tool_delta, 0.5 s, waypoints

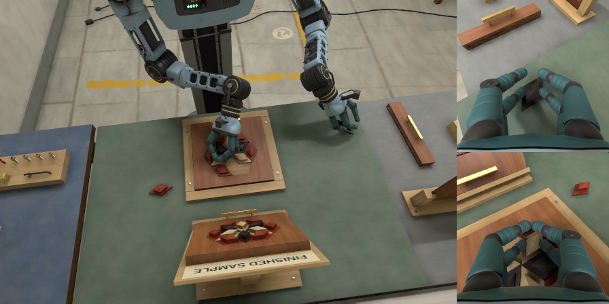R -62 782 421, -28 61 -74, -92 5 39, 0, tips 19 -10 128, 19 6 127, -19 18 131, -19 -18 131. L 381 800 551, 65 70 -31, -42 0 -91, 15, tips 19 15 131, 19 -16 131, -19 -19 132, -19 18 132. Base. Camera 1653, -4 87 49, 100 4 0

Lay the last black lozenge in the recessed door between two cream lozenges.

R498498505496489496500t500500500i500500500m500489496r500511496 L502500498500500500496t500497500i500503500m500505499r500496499 B500500500
